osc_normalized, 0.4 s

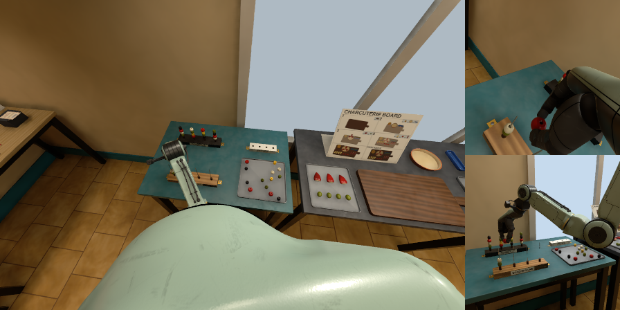R 637 107 193, 0 13 -99, 100 -3 -1, 8, tips 20 38 148, 21 76 150, 8 54 76, -13 51 67. Base. Camera 97 -24 927, 53 -19 -83, -34 -94 0

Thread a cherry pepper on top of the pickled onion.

[0.056, 0.140, -0.058, 0.000, 0.000, 0.000, 1.00, 0.000, 0.000, 0.000, 0.000, 0.000, 0.000, 0.000, 0.000, 0.000, 0.000, 0.000, 0.000, 0.000, 0.000, 0.000]
